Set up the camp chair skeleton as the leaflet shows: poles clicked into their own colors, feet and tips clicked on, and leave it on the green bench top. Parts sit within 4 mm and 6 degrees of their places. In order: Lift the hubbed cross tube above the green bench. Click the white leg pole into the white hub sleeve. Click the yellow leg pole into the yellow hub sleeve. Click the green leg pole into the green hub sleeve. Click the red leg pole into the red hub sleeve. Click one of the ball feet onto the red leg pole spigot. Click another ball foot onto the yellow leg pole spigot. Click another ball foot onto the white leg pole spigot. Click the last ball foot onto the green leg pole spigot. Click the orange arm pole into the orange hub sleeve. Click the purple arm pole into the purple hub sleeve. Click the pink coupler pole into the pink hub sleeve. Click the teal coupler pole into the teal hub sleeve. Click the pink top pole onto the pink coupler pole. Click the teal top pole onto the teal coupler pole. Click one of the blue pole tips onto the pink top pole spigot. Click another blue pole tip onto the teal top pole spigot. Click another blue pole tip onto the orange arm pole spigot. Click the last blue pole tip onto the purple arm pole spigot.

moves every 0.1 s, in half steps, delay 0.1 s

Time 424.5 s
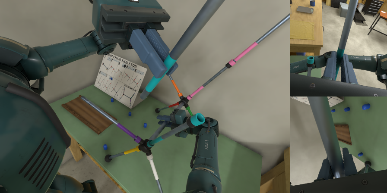C538 R525615357428544554535590474018e528579264 L508521291552545427420496440011e461542388

hold
L516502499
L533504496
L556506489
L576506485
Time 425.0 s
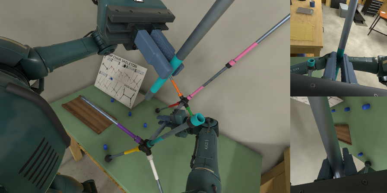C538 R525615357428544554535590474018e528579264 L511521291552544427420496441011e463542387

L586508483
L587508484
L579510487
L564514491
L538518498
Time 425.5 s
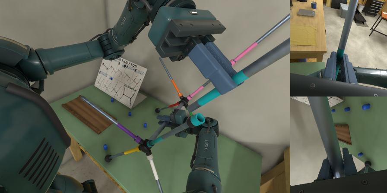C538 R525615357428544554535590474018e528579264 L534524286552545427419496441011e472543376

L515522505
L502522510
L498520510
L497514507
L498510504
